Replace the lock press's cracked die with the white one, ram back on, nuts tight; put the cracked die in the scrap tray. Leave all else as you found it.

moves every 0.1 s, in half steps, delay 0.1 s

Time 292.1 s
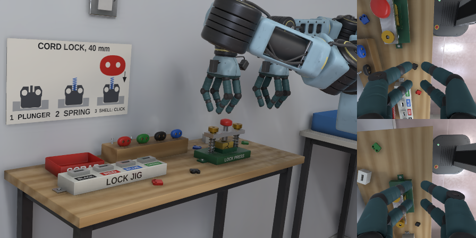C511 R571544578499600501566501425013t519485631i519515631m481515631r481485631e636487619 L529544538499600500566500425014t519515631i519485631m481485631r481515631e521493463

B536522518
B526516513
R515494495 B512507506
hold
hold
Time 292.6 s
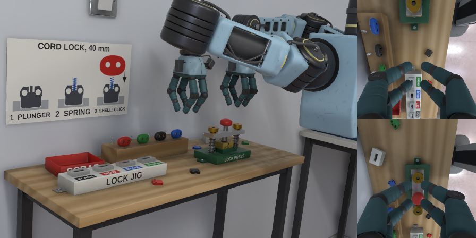C511 R550545579500600500570500428013t519485631i519515631m481515631r481485631e614487624 L510545537501600500569499428014t519515631i519485631m481485631r481515631e507493461

hold
L492502502500500500500
hold
hold
hold
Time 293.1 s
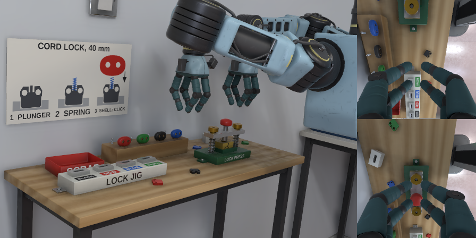C511 R551545579500600500569500428013t519485631i519515631m481515631r481485631e614487623 L511545537500600500569500428014t519515631i519485631m481485631r481515631e507493461

hold
hold
hold
R501508502500520500500
R503520501500544500500
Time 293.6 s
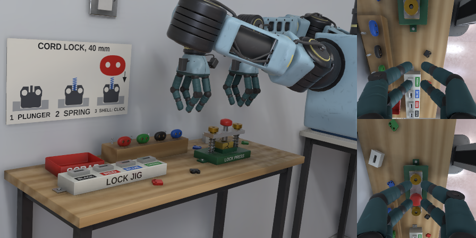C511 R551545579500600500569500428013t519485631i519515631m481515631r481485631e614487623 L511545537500600500569500428014t519515631i519485631m481485631r481515631e507493461

R504534503500576500500
R504548503500602500500
R502556504500620500500
R502558504500626500500
R501552502500614500500
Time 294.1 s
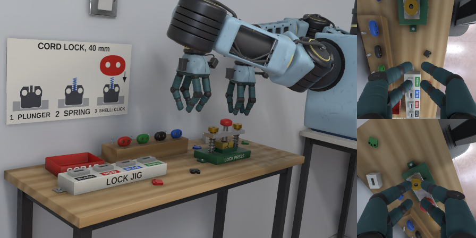C511 R551553580500600500520500402013t519485631i519515631m481515631r481485631e613488623 L511545537500600500569500428014t519515631i519485631m481485631r481515631e507493461

R503544501498592501500
R503538501499560503500
R504532500t500505500i500494500m500494500r500505500
R504524500500514500500
Rt500505500i500494500m500494500r500506500
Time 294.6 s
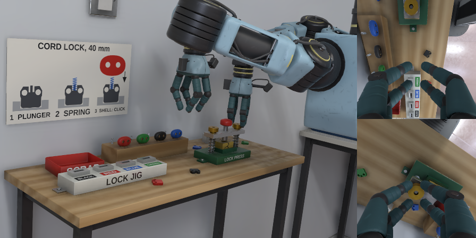C511 R551561580500600500470500404009t519487631i519513631m481513631r481487631e612489623 L511545537500600500569500428014t519515631i519485631m481485631r481515631e507493461

Rt500500499i500499500m500494500r500501500
Rt500499500m500497500
Rt500505498i500492497m500494497r500507497
R503502501t500510497i500486494m500489494r500514494
Rt500512495i500482492m500485492r500518492
Rt500508497i500488495m500491496r500510496
